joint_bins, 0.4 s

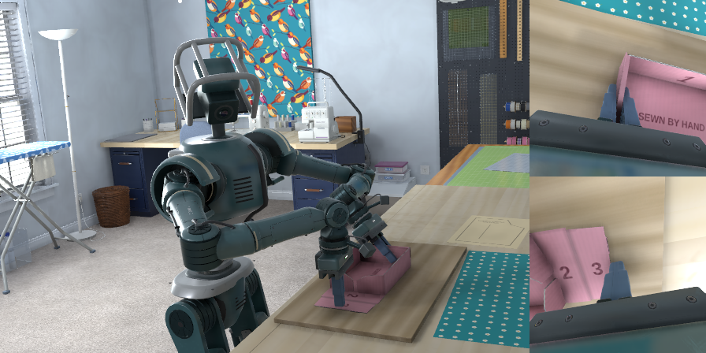R joints 74 51 -75 104 -99 94 48, 457 -230 41, 2 2 -100, 6 -100 -1, 0. L joints 66 37 -81 121 -149 87 81, 482 99 34, 65 -2 -76, -2 -100 1, 6. Torso joints 484. Base. Camera 993 -1512 639, -47 86 -21, 88 47 -8

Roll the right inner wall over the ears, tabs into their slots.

122 123 122 120 122 127 136 0 128 128 128 127 128 127 127 15 128 128 128 128
